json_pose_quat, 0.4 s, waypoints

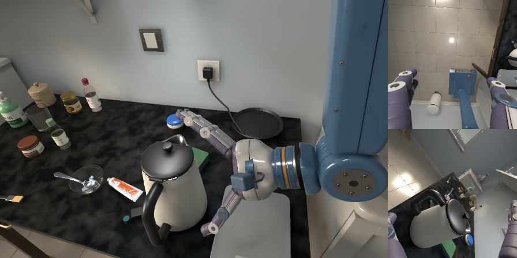R 582 -262 251, 94 1 -33, 28 -56 78, 126, tips 0 -102 126, 12 102 129, -12 102 129. L 660 225 462, 0 0 -100, 0 -100 0, 126, tips 0 75 145, 12 -74 147, -12 -74 147. Camera 475 -30 570, 27 -71 -65, -95 -28 -9
{"right": {"position": [0.582, -0.262, 0.251], "rotation": [0.269, 0.718, 0.385, 0.514], "gripper": 0.126, "thumb": [0.000, -0.102, 0.126], "index": [0.012, 0.102, 0.129], "middle": [-0.012, 0.102, 0.129]}, "left": {"position": [0.660, 0.225, 0.462], "rotation": [0.001, -1.000, 0.000, -0.001], "gripper": 0.126, "thumb": [0.000, 0.075, 0.145], "index": [0.012, -0.074, 0.147], "middle": [-0.012, -0.074, 0.147]}}

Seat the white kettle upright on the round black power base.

{"right": {"position": [0.557, -0.299, 0.227], "rotation": [0.209, 0.734, 0.191, 0.617]}, "left": {"position": [0.660, 0.225, 0.461]}}
